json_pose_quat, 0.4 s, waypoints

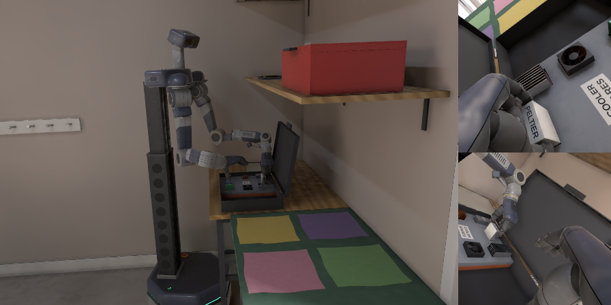R 354 -302 202, 29 44 -85, 47 70 53, 96, tips 15 -12 123, 21 106 124, 4 106 125, -13 107 122, -28 104 102. L 478 24 70, -9 -3 -100, -18 98 -1, 34, tips 15 -13 124, 16 -78 125, 7 -45 62, -10 -43 56, -22 -42 51. Base. Camera 544 -1938 721, -13 96 -25, 99 12 -4
{"right": {"position": [0.354, -0.302, 0.202], "rotation": [0.080, 0.279, 0.920, 0.264], "gripper": 0.096, "thumb": [0.015, -0.012, 0.123], "index": [0.021, 0.106, 0.124], "middle": [0.004, 0.106, 0.125], "ring": [-0.013, 0.107, 0.122], "little": [-0.028, 0.104, 0.102]}, "left": {"position": [0.478, 0.024, 0.070], "rotation": [0.048, 0.089, -0.995, 0.009], "gripper": 0.034, "thumb": [0.015, -0.013, 0.124], "index": [0.016, -0.078, 0.125], "middle": [0.007, -0.045, 0.062], "ring": [-0.010, -0.043, 0.056], "little": [-0.022, -0.042, 0.051]}, "base": [0.000, 0.000, 0.000]}

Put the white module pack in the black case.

{"right": {"position": [0.354, -0.301, 0.203]}, "left": {"position": [0.476, 0.024, 0.074], "rotation": [0.006, 0.090, -0.996, 0.004], "gripper": 0.018, "thumb": [0.016, -0.027, 0.122], "index": [0.017, -0.065, 0.123], "ring": [-0.010, -0.042, 0.057], "little": [-0.021, -0.041, 0.051]}}
